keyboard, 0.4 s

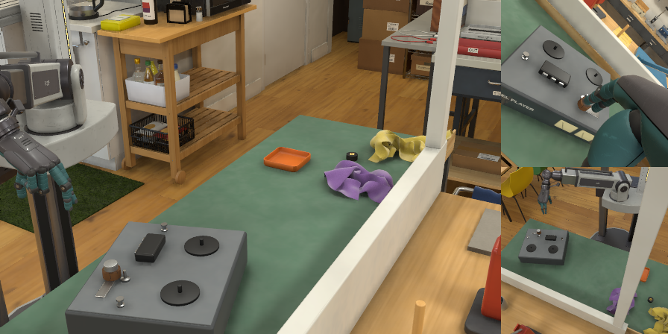R -400 560 1059, 0 100 0, 93 0 -36, 93, tips 15 -10 122, 24 103 119, 6 105 123, -9 31 78, -18 32 70. Base. Camera 777, 0 43 90, 100 1 0

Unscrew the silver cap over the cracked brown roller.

> d1 f1 s1 B 51 -19 0.1
